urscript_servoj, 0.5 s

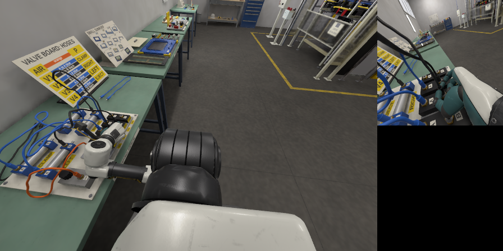R joints 3 13 108 -48 -88 137, 425 -453 68, 71 -44 -56, -52 -85 0, 1, tips 22 36 104, 18 59 109, 7 45 62, -10 43 56, -22 42 51. Torso joints 340. Base. Head -85 49. Camera 16 -82 577, 3 -65 -76, -100 -9 4
servoj([0.0478, 0.2265, 1.8864, -0.8369, -1.5292, 2.3830])
rq_move(253)
set_thumb([0.022, 0.036, 0.104])
set_index([0.018, 0.059, 0.109])
set_middle([0.007, 0.045, 0.062])
set_ring([-0.010, 0.043, 0.056])
set_little([-0.022, 0.042, 0.051])
set_torso([0.340])
set_base([0.000, 0.000, 0.0000])
set_head([-1.4817, 0.8529])

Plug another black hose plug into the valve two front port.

servoj([0.0436, 0.2276, 1.9073, -0.8290, -1.5448, 2.3734])
rq_move(218)
set_thumb([0.019, 0.027, 0.106])
set_index([0.017, 0.068, 0.108])
set_middle([0.007, 0.044, 0.068])
set_ring([-0.010, 0.042, 0.059])
set_little([-0.022, 0.041, 0.054])
set_base([0.000, 0.000, -0.0001])
